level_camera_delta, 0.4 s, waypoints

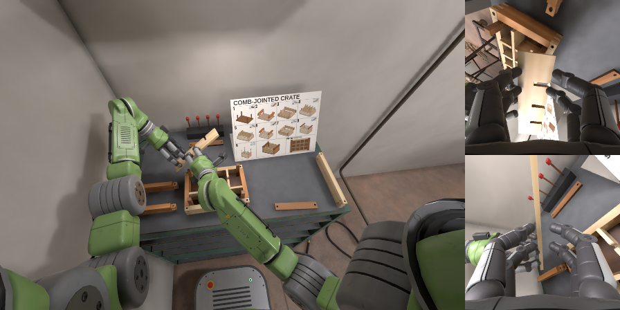R -129 580 413, -33 46 83, 58 79 -20, 22, tips 19 -19 146, 18 19 146, -18 19 147, -18 -19 147. L -211 612 439, 56 82 -12, -38 39 84, 48, tips 18 22 144, 18 -42 149, -18 -45 148, -18 14 148. Base. Head -6 54. Camera 791, 0 81 59, 100 0 0

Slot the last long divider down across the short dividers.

R494498509508494504499t500500500i500499500m500500500r500500500 L500500500500500500486t500500500i500522496m500528495r500464478 B500500500 E500500
